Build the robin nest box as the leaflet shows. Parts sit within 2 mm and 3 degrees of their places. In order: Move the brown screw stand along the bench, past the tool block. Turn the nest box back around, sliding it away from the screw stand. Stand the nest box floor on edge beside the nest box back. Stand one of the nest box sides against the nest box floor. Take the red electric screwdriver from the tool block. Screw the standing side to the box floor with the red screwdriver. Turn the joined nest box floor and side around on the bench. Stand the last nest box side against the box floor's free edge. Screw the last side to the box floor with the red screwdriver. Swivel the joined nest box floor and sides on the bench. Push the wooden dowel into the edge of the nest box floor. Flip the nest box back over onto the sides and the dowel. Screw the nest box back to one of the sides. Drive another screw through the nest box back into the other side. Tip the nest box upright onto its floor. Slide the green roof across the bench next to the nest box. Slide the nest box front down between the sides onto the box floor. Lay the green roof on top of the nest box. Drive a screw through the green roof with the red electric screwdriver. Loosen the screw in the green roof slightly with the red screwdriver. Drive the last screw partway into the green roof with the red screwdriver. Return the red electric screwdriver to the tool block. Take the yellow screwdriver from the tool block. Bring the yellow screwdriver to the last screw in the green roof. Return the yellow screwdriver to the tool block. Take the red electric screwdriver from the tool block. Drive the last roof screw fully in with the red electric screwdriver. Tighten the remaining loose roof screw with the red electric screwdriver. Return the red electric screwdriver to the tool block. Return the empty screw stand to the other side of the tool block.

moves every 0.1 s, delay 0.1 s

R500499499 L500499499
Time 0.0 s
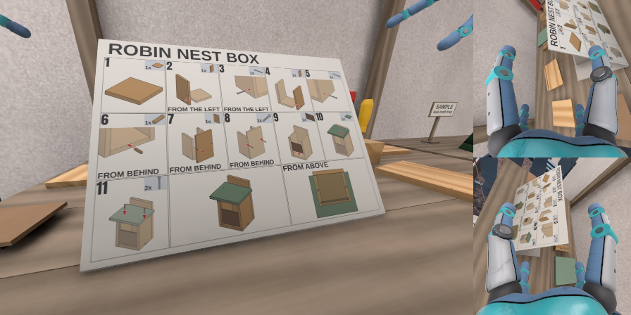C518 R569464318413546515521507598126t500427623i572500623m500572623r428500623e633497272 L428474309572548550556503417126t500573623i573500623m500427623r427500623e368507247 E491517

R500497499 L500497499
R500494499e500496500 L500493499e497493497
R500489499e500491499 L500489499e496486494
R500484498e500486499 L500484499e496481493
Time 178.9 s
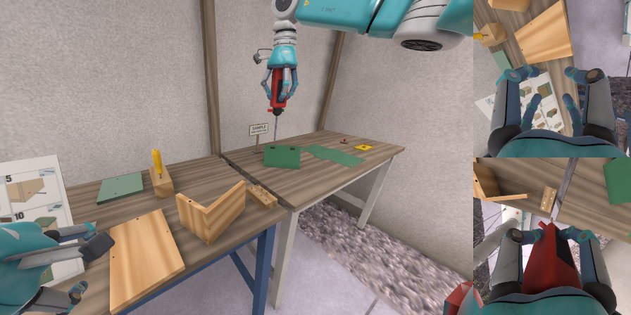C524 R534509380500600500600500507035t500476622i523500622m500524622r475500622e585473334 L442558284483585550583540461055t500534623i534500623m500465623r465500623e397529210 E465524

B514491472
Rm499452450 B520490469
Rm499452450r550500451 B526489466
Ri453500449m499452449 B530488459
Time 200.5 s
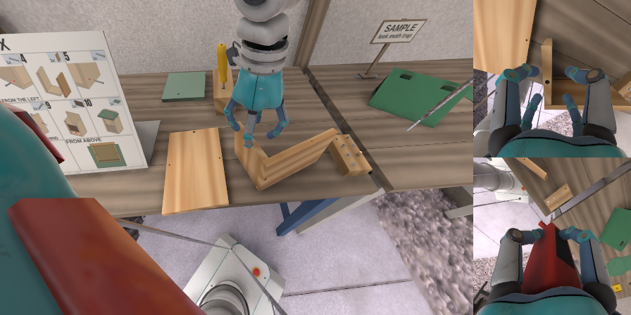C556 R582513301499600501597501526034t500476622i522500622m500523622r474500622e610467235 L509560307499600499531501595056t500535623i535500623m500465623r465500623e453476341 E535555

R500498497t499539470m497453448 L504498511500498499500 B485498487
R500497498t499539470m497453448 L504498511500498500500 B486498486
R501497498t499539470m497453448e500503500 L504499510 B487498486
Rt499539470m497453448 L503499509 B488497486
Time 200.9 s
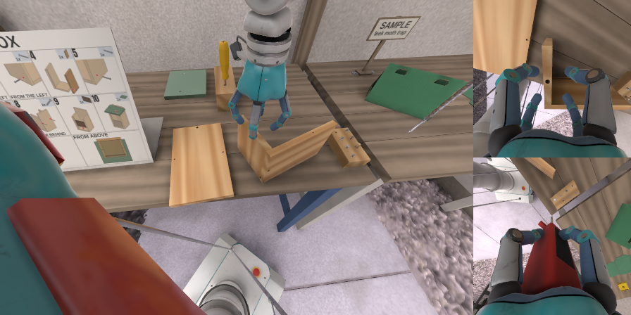C556 R583513301498600501597501525034t500476622i522500622m500523622r474500622e610468233 L512560313500600500528500596056t500535623i535500623m500465623r465500623e452475341 E535555

Rt499539470m497453448 L502499507500499500500 B490497487
Rt499539470m497453448 L500499506 B492497487
R499498500t499539470m497453448 L500499504500499500500 B494497489
R499498501t499539470m497453448 L499498503 B496496491
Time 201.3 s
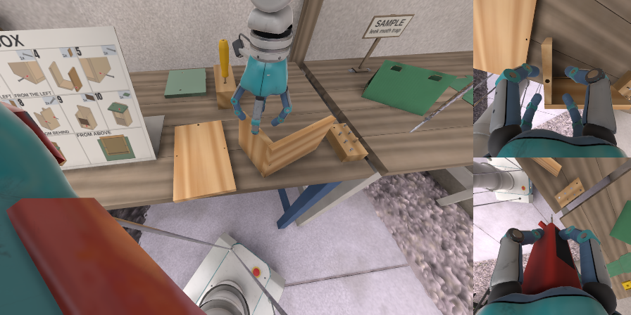C556 R583513300499600501597501525034t500476622i522500622m500523622r474500622e610468233 L513560316500600500527500596056t500535623i535500623m500465623r465500623e452475341 E535555

R496498502500499499500t499539470m497453448 L497498501500499500500
R495498502t499539470m497453448 L496499500
R496498502500499500500t499539470m497453448 L496499500500499500500
R497497502500499500500t499539470m497453448 L496499499500498500500
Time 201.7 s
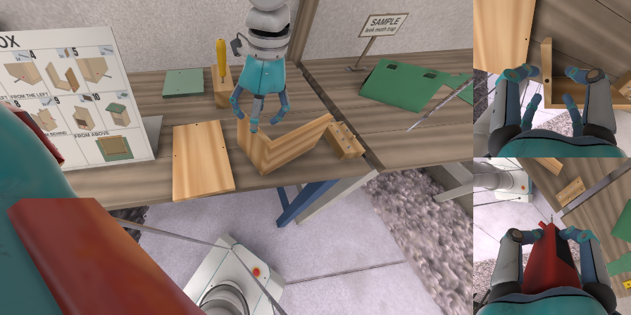C556 R582513302499600501597501526034t500476622i522500622m500523622r474500622e609468234 L512560317500600499526501597056t500535623i535500623m500465623r465500623e451475341 E535555

R497497502t499539470m497453448 L496498499
R498497501500499500500t499539470m497453448
Rt499539470m497453448
Rt499539470m497453448
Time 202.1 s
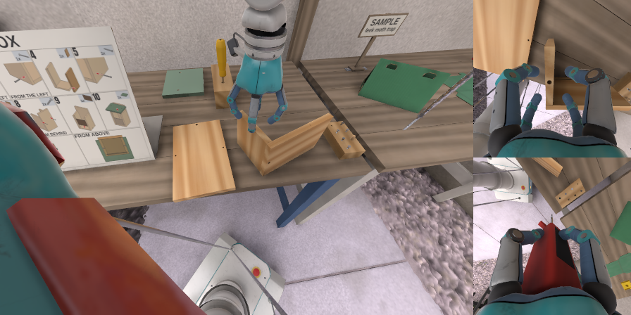C556 R581513303499600500596501527034t500476622i522500622m500523622r474500622e608468235 L511560317500600499525501597056t500535623i535500623m500465623r465500623e450475341 E535555

R499497499t499539470m497453448
Rt499539470m497453448
R497498498t499539470m497453448r552499447 B500500500
R496500495501501502500t499539470m497453448
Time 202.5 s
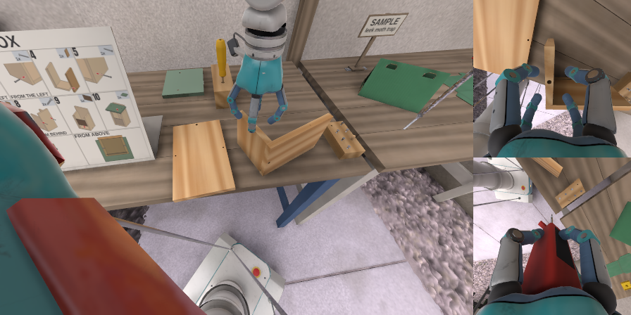C556 R581513303499600501596501527034t500476622i522500622m500523622r474500622e608468235 L511560317499600499525501597056t500535623i535500623m500465623r465500623e450475341 E535555

R493503489503502505500t499539470m497453448
R487506483505503507500t499539470m497453448
R482509479506504510500t499539470m497453448
R478511475507505513500t499539470m497453448
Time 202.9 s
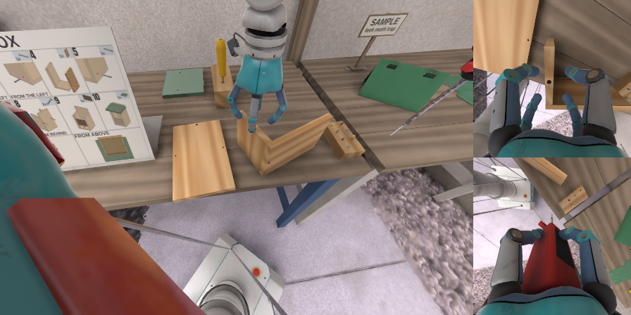C556 R575517297489599507597509524034t500476622i522500622m500523622r474500622e613473228 L511560317499600499525501597056t500535623i535500623m500465623r465500623e450475341 E535555

R474513471508505514500t499539470m497453448
R473515468510506515500t499539470m497453448
R473515468510506515500t499539470m497453448
R474515468510505515500t499539470m497453448
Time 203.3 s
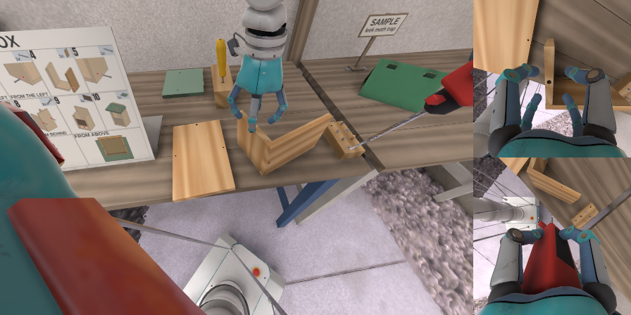C556 R565523287472594521595524518034t500476622i522500622m500523622r474500622e618482217 L511560317499600499525501597056t500535623i535500623m500465623r465500623e450475341 E535555

R473515469510505514500t499539470m497453448
R473516468510506514500t499539470m497453448
R474516468511506514500t499539470m497453448
R475518467512506514500t499539470i455499452m497453448
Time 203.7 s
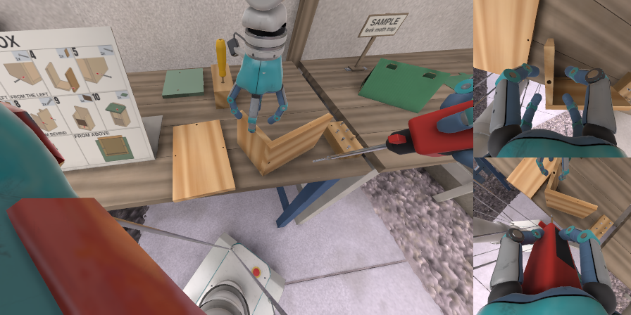C556 R552531273455579541589543515034t500476622i522500622m500523622r474500622e619499194 L511560317499600499525501597056t500535623i535500623m500465623r465500623e450475341 E535555

R476519468512505513500t499539470i455499452m497453448
R477521470512505513500t499539470i455499452m497453448
R478524471512506513500t499539470i455499452m497453448
R480527473512506512500t499539470i455499452m497453448
